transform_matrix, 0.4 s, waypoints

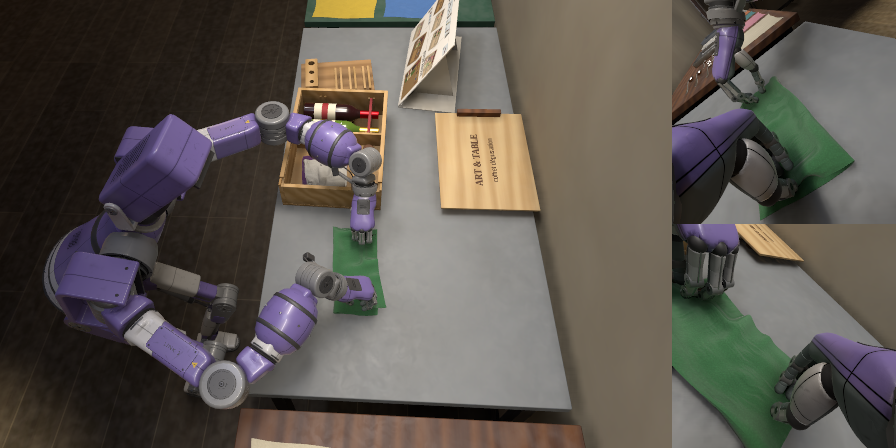R 606 -56 16, -3 -1 -100, 93 36 -3, 12, tips 15 34 124, 21 60 125, 4 61 125, -12 61 122. L 598 150 16, 0 6 -100, -3 100 6, 11, tips 15 -34 124, 21 -59 125, 4 -60 125, -13 -61 122. Base. Camera 656 -617 1202, -9 56 -83, 99 9 -4
right matrix: -0.360 0.932 -0.032 0.606 0.933 0.360 -0.009 -0.056 0.003 -0.033 -0.999 0.016; gripper: 0.012; thumb: 0.015 0.034 0.124; index: 0.021 0.060 0.125; middle: 0.004 0.061 0.125; ring: -0.012 0.061 0.122
left matrix: -1.000 -0.026 -0.002 0.598 -0.026 0.998 0.055 0.150 0.000 0.055 -0.998 0.016; gripper: 0.011; thumb: 0.015 -0.034 0.124; index: 0.021 -0.059 0.125; middle: 0.004 -0.060 0.125; ring: -0.013 -0.061 0.122
base: 0.000 0.000 0.000

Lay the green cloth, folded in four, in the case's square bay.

right matrix: -0.360 0.932 -0.035 0.606 0.933 0.360 -0.010 -0.056 0.003 -0.036 -0.999 0.023; gripper: 0.015; thumb: 0.015 0.034 0.125; index: 0.021 0.063 0.126; middle: 0.003 0.063 0.126
left matrix: -1.000 -0.027 -0.002 0.599 -0.027 0.998 0.057 0.150 0.001 0.057 -0.998 0.023; index: 0.021 -0.060 0.125; middle: 0.005 -0.059 0.125
